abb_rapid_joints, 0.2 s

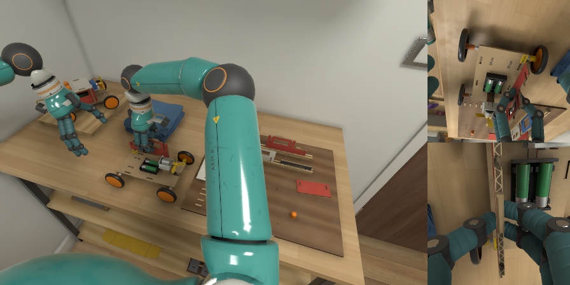R joints 147 34 -115 75 -48 71 70, 546 9 91, -6 1 -100, -96 26 6, 0, tips 0 -8 144, 12 7 146, -12 6 146. L joints 123 76 -76 99 -60 82 46, 519 159 164, -3 -34 -94, 100 -9 1, 120, tips 0 69 145, 12 -68 146, -12 -68 146. Torso joints 355. Base. Camera 40 -194 621, 71 -1 -71, 2 -100 3
T_ROB_R: MoveAbsJ [146.5,33.9,-115.2,74.9,-47.7,71.4,70.4], vmax, fine, tool0;
T_ROB_R: g_MoveTo 0.0;
T_ROB_R: Set_thumb [0.0,-8.2,144.4];
T_ROB_R: Set_index [11.5,6.6,145.9];
T_ROB_R: Set_middle [-11.5,6.2,146.3];
T_ROB_L: MoveAbsJ [123.4,76.4,-76.0,98.7,-60.5,81.5,45.6], vmax, fine, tool0;
T_ROB_L: g_MoveTo 119.8;
T_ROB_L: Set_thumb [0.0,69.1,145.2];
T_ROB_L: Set_index [11.5,-68.1,146.5];
T_ROB_L: Set_middle [-11.5,-67.6,146.5];
Set_torso [355.2];
Set_base [0.0,0.0,0.0];

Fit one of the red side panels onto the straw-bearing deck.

T_ROB_R: MoveAbsJ [145.4,33.7,-115.2,75.2,-48.0,70.2,70.5], vmax, fine, tool0;
T_ROB_R: g_MoveTo 0.3;
T_ROB_R: Set_thumb [0.0,17.3,127.9];
T_ROB_R: Set_index [11.5,-13.6,134.7];
T_ROB_R: Set_middle [-11.5,-15.0,134.4];
T_ROB_L: g_MoveTo 119.4;
T_ROB_L: Set_thumb [0.0,69.0,145.2];
T_ROB_L: Set_index [11.5,-68.2,146.1];
T_ROB_L: Set_middle [-11.5,-68.0,146.2];
Set_base [0.0,-0.1,0.0];
